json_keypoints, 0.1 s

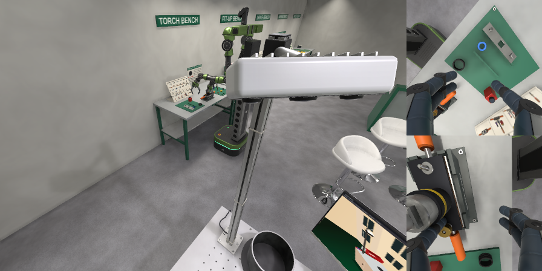R 380 131 870, 0 0 -100, -100 8 0, 95, tips 0 -60 145, 12 53 147, -12 53 146. L 411 402 975, 0 0 -100, 76 65 0, 62, tips 0 40 146, 12 -39 147, -12 -39 147. Base. Camera -1058 2017 1866, 51 -62 -59, -77 -64 1
{"right": {"points": [380.1, 130.6, 990.4, 437.8, 126.2, 870.5, 323.1, 135.0, 870.2], "thumb": [0.0, -59.6, 144.6], "index": [11.5, 52.6, 146.9], "middle": [-11.5, 52.5, 146.4]}, "left": {"points": [410.9, 402.2, 1094.9, 442.0, 428.5, 974.9, 380.0, 375.6, 974.9], "thumb": [0.0, 39.7, 145.5], "index": [11.5, -38.8, 146.8], "middle": [-11.5, -39.1, 146.8]}, "base": [0.0, 0.0, 0.000]}

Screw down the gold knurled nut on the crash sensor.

{"right": {"points": [368.7, 138.0, 990.9, 421.0, 134.6, 871.0, 316.8, 141.8, 870.8], "thumb": [0.0, -48.2, 146.1], "index": [11.5, 52.9, 146.9], "middle": [-11.5, 52.9, 146.4]}, "left": {"points": [410.1, 402.2, 1095.2, 441.5, 428.7, 975.2, 379.1, 375.5, 975.1], "thumb": [0.0, 40.0, 145.5], "index": [11.5, -38.7, 146.3], "middle": [-11.5, -39.1, 146.4]}, "base": [0.1, 0.2, 0.000]}
